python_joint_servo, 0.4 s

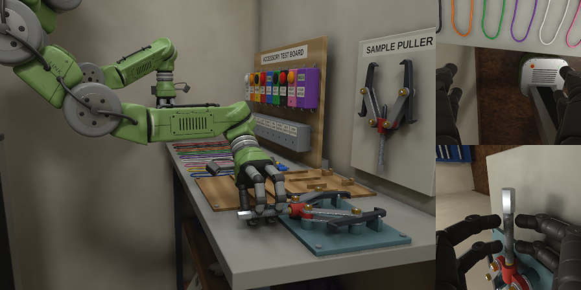R joints -9 -10 41 58 85 124 56, 458 -336 22, -5 -79 -61, 5 61 -79, 15, tips 19 -15 130, 18 15 130, -18 15 130, -18 -15 131. L joints 27 -32 79 69 65 -154 129, 393 355 119, 0 0 -100, 0 -100 0, 126, tips 18 74 147, 18 -74 147, -18 -74 147, -18 74 147. Torso joints 788. Base. Camera 202 -838 259, 30 94 -18, 95 -31 -1
right.servo_j([-0.152, -0.172, 0.716, 1.017, 1.491, 2.157, 0.969])
right.gripper.move(0.015)
right.move_thumb(0.019, -0.015, 0.130)
right.move_index(0.018, 0.015, 0.130)
right.move_middle(-0.018, 0.015, 0.130)
right.move_ring(-0.018, -0.015, 0.131)
left.servo_j([0.468, -0.560, 1.371, 1.200, 1.142, -2.693, 2.246])
left.gripper.move(0.126)
left.move_thumb(0.018, 0.074, 0.147)
left.move_index(0.018, -0.074, 0.147)
left.move_middle(-0.018, -0.074, 0.147)
left.move_ring(-0.018, 0.074, 0.147)
torso.move(0.788)
base.move(0.000, 0.000, 0.000)

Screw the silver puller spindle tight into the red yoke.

right.servo_j([-0.134, -0.183, 0.726, 1.040, 1.533, 2.149, 0.951])
right.gripper.move(0.006)
right.move_thumb(0.019, -0.012, 0.129)
right.move_index(0.018, 0.011, 0.129)
right.move_middle(-0.018, 0.011, 0.129)
right.move_ring(-0.018, -0.010, 0.129)
left.servo_j([0.467, -0.559, 1.371, 1.199, 1.142, -2.693, 2.246])
